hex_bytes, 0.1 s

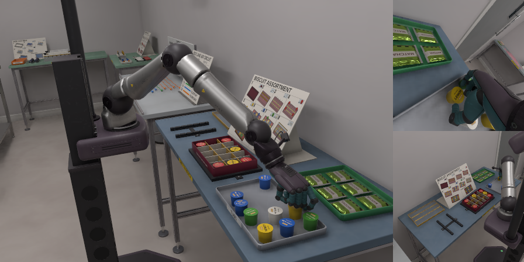R 237 577 907, 0 100 -1, 72 0 -70, 29, tips 16 16 107, 16 78 107, 6 43 74, -10 40 66, -21 39 59. Base. Camera 1460, -3 34 94, 100 7 0

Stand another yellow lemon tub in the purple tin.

800800800800800800C4F800800800800800800800800800800800800800800800800800800
